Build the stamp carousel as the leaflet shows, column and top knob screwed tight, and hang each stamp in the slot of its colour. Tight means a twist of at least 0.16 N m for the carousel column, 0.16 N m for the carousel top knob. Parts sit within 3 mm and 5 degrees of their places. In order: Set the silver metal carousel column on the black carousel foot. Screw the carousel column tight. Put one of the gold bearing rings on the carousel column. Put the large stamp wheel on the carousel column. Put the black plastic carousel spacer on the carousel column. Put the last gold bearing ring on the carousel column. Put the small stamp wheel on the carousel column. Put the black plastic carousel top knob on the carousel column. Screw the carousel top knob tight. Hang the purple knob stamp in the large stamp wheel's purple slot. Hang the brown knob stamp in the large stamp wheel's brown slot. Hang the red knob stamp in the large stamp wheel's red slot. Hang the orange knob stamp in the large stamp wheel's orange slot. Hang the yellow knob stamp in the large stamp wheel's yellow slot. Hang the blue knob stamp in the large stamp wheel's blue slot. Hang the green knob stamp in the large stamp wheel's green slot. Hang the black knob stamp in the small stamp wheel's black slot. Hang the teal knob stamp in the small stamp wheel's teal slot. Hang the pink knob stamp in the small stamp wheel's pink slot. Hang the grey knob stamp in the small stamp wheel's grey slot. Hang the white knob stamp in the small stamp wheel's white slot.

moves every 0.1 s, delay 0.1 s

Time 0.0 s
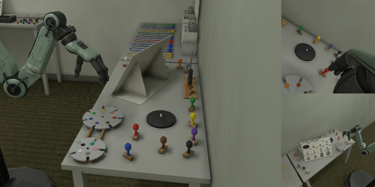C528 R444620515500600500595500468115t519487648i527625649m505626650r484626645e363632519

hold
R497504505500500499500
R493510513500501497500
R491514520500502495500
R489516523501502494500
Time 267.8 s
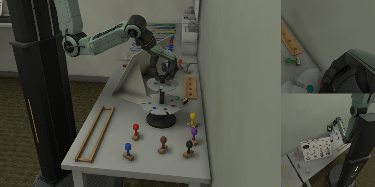C528 R521624522499600500598501519024t519535648i531577650m508579650r487549572e424597551

R500500501500534500500r500501497
R500500501499532500500r500501497
R500501501499531500500
R500500501499532500500
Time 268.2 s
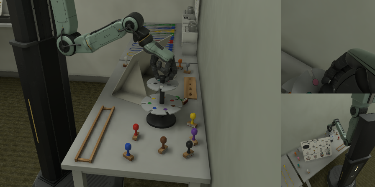C528 R521624522500600501595500468023t519535648i531577650m508579650r487550568e416597556

R500500501499532500500m500495498r500501499
R500501501500532500500
R500501501500533501500
R500500501500535501500
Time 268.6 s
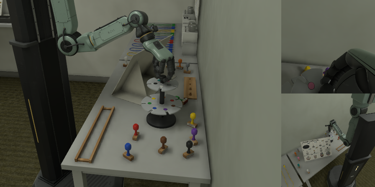C528 R521624522501600501568500427023t519535648i531578650m508579650r487551567e417597557

R501500501500537501500
R501500501500539501500
R501500501500541501500
R501500501500535501500
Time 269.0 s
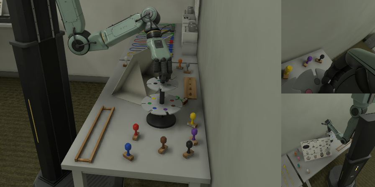C528 R521624522501600500517500401023t519535648i531578650m508579650r487551567e428596557

R500500501500518502500
hold
hold
Rt502508498i499495498
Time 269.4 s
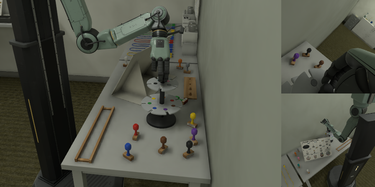C528 R521624522500600499493499400023t519535648i531578650m508579650r487551567e438594557

Rt501503499i500498499m500498499
Rt499500500i500500501m500501500
Rt499499500i500501500
R500500500m500501500
Rt500499500i500501500m500501500
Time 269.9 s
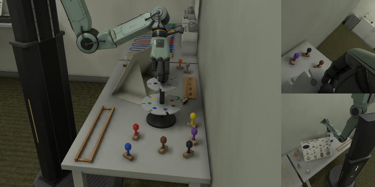C528 R521624522500600500493500400026t519535648i531579651m509580650r487551567e438594557

Rt500497500i499502500m500503500
Rt500496500i499503500m500504500
Rm500502500
Ri500502500r500499502
